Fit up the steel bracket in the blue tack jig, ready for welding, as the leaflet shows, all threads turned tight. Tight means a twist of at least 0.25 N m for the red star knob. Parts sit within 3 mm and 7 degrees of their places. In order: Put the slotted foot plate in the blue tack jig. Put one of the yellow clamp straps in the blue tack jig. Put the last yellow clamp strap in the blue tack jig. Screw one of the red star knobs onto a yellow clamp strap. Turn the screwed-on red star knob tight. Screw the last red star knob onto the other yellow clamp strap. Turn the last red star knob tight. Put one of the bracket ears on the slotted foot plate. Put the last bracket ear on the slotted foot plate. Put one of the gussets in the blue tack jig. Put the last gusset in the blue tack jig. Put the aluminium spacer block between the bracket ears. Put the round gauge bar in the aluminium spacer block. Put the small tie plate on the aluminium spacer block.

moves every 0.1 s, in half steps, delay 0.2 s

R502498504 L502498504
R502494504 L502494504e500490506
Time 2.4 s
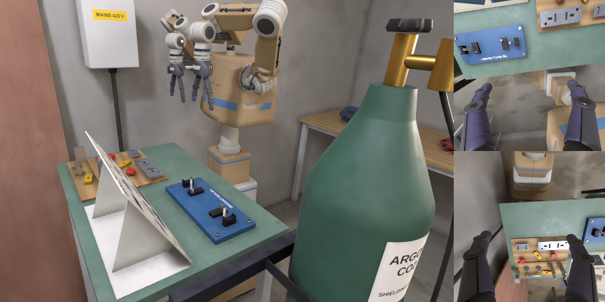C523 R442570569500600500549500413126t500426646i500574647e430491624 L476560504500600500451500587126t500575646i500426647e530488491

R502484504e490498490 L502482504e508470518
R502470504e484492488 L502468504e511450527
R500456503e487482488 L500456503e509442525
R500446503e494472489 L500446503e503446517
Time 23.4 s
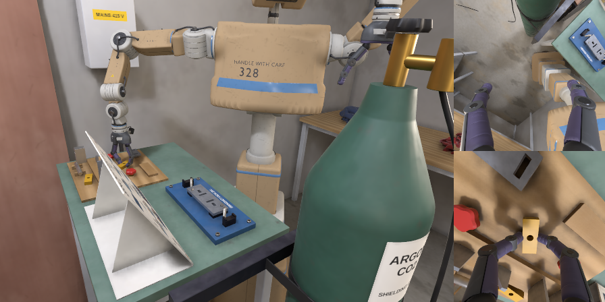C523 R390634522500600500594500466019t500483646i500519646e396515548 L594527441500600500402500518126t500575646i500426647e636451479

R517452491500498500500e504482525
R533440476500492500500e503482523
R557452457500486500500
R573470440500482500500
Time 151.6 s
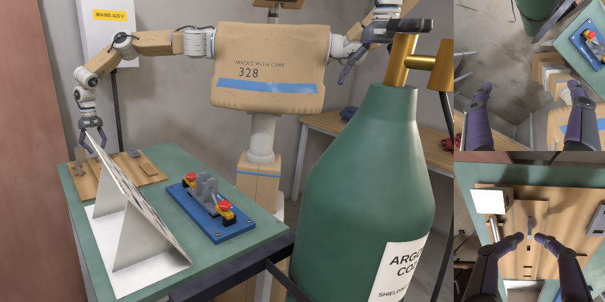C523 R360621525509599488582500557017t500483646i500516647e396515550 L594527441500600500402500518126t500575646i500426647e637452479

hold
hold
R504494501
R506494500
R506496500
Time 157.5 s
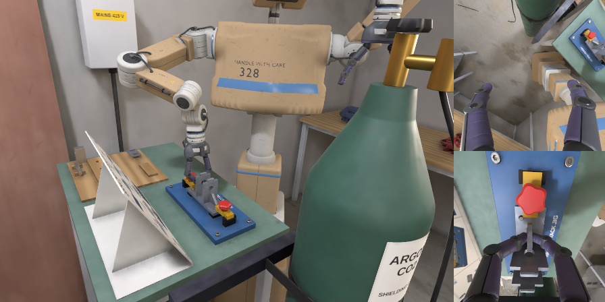C523 R477621463508599488582500557001t500491645i500509646e423530480 L594527441500600500402500518126t500575646i500426647e637451480

R500498500501500499500
R501500499504500498500
R501500499506500497500
R501500499504500496500
R501502501
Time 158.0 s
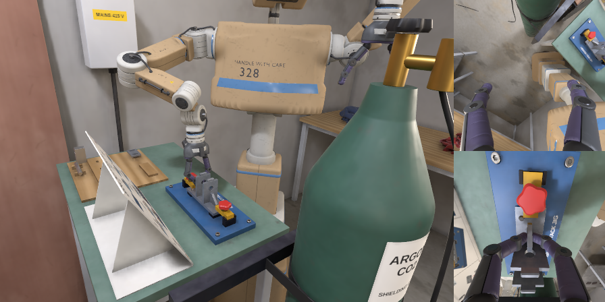C523 R477621463509599490582498557001t500491645i500509646e423530480 L594527441500600500402500518126t500575646i500426647e637451480

R500504503
R500506503
R499510501
R500512500
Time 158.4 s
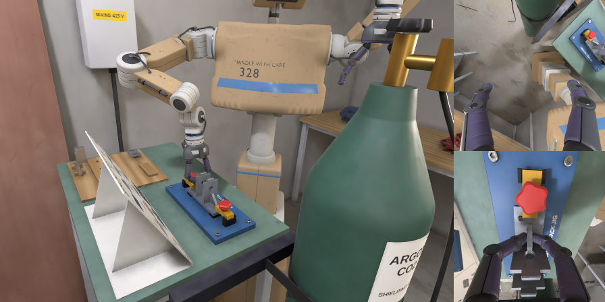C523 R477622462511599492582496557001t500491645i500509646e422531481 L594527441500600500402500518126t500575646i500426647e637451480

R500510503
R500504503
hold
hold
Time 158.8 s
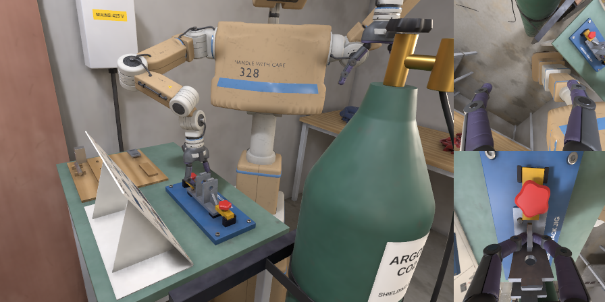C523 R477625462511599492582496557001t500491645i500509646e423532481 L594527441500600500402500518126t500575646i500426647e637451480

Rt500513494i500478489
R500496503t500499500i500499500
Rt500498500i500502500
R499494501t500497500i500504500
R499484501t500495500i500506500
R499472504t500494501i500506500
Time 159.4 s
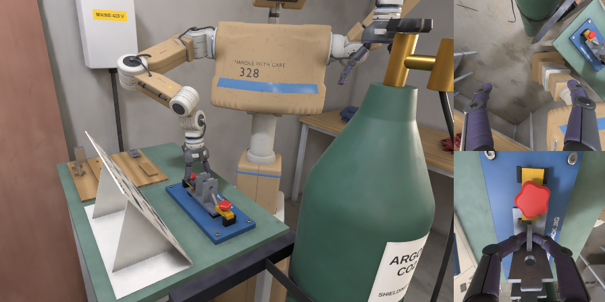C523 R477625462511599492582496557005t500489645i500511647e423532481 L594527441500600500402500518126t500575646i500426647e637451480

R490452507500502500500t500496501i500504500
R476436513501508501500
R446448528501518501500
R419470542501526501500t500494500i500506500e439468558
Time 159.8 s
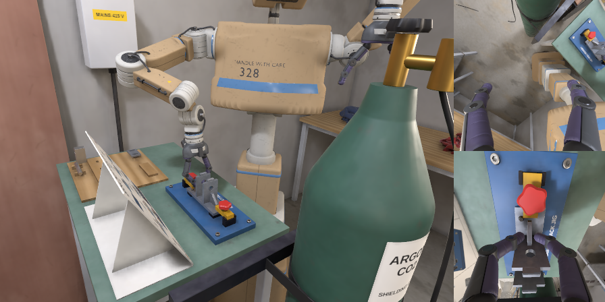C523 R476619463511599492582496557017t500483646i500517647e421529481 L594527441500600500402500518126t500575646i500426647e637451480

R407486549503530503500t500489500i500510500
R405494551503532503500t500491500i500509500
R402496551503534503500
R402496551503534503500
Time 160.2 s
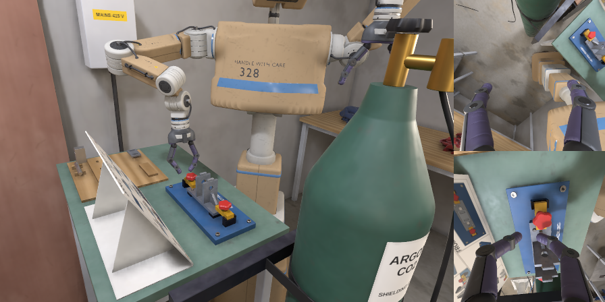C523 R461611470508599491591496542028t500477646i500522647e409522492 L594527441500600500402500518126t500575646i500426647e637451480

R405496551504532501500
R402496551504532501500
R405496548501530501500
R404496550503532503500
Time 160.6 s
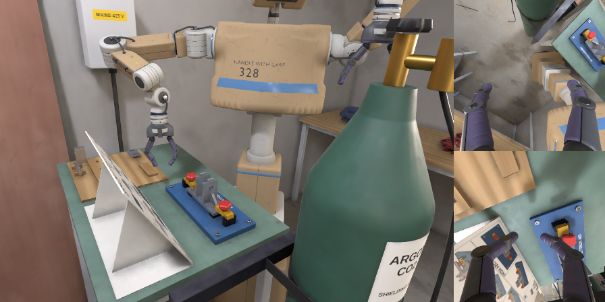C523 R440611481505600491598497518038t500472646i500527647e397519516 L594527441500600500402500518126t500575646i500426647e637451480

R405496551503532503500
R405494551503532503500
R405494548501532501500
R404496550503534500500
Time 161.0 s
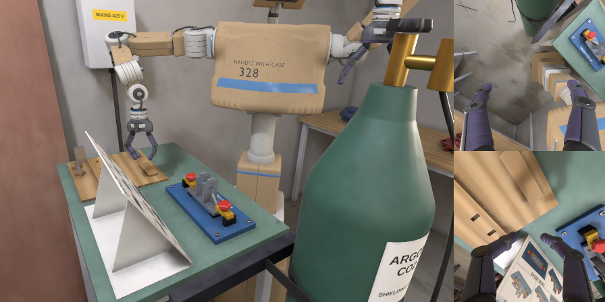C523 R418611491502600493600497494038t500472646i500527647e395515538 L594527441500600500402500518126t500575646i500426647e636451479

R407496549504532501500e510492545
R404494550504532501500e507496537
R405494548503532503500e506500528 Le497500500
R405494551503532503500
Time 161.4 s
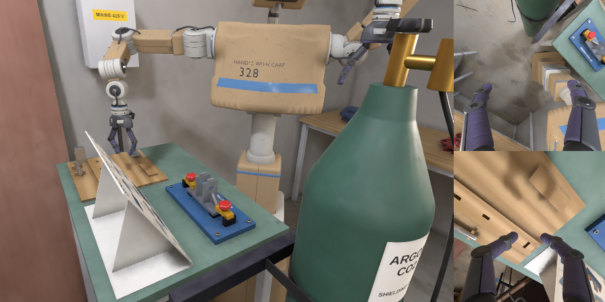C523 R397610502501600494595497470038t500472646i500527647e396512551 L594527441500600500402500518126t500575646i500426647e636452479

R407494549503532500500
R407496549503532500500
R405496548504532501500
R405494548504532501500
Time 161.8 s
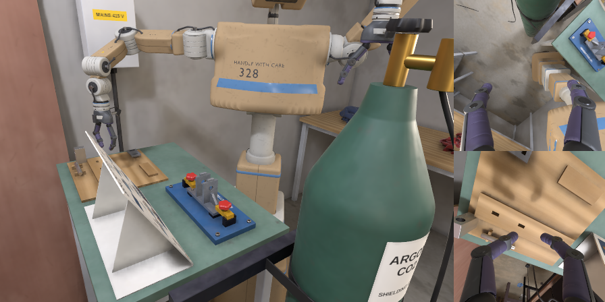C523 R376610512500600496585498448038t500472646i500527647e397511556 L594527441500600500402500518126t500575646i500426647e636452480

R404494550504534501500
R408498548503532500500
R421508543501528501500
R436518533503522503500e502554408
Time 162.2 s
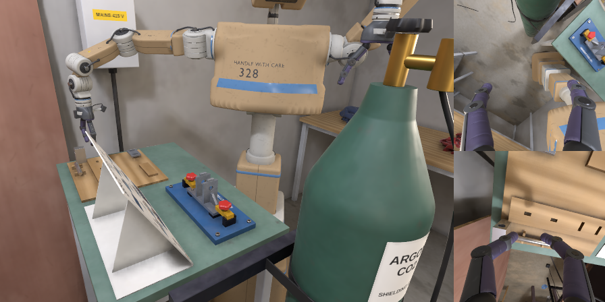C523 R355609523501600499570499429038t500472646i500527647e396513548 L594527441500600500402500518126t500575646i500426647e636452480

R461522518503512503500e507550435
R485518505e506532473
R500514503e504518493
R503504503e503508497
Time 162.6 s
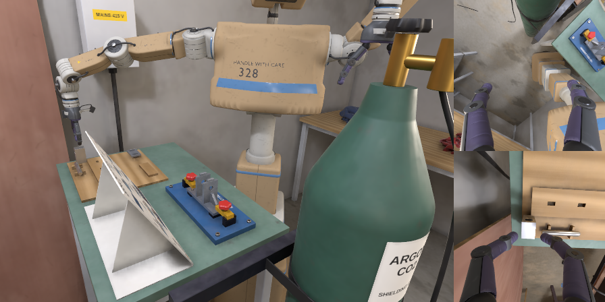C523 R341613530501600500558499418038t500472646i500527647e395522531 L594527441500600500402500518126t500575646i500426647e636452480

hold
hold
hold
hold
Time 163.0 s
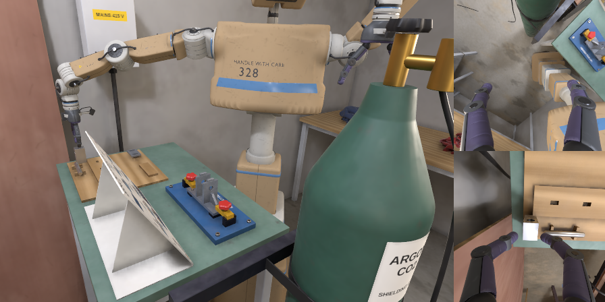C523 R340615530501600500558500418038t500472646i500527647e396524531 L594527441500600500402500518126t500575646i500426647e637451480

R506496500
R507494501
R507494501
hold
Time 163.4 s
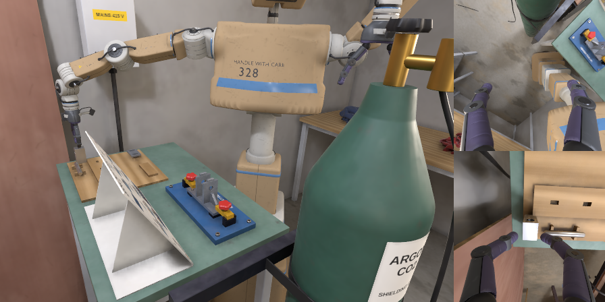C523 R340615530500600500558500418038t500472646i500527647e396524531 L594527441500600500402500518126t500575646i500426647e637451479

hold
R504502501
R504510501
R503518503500502503500
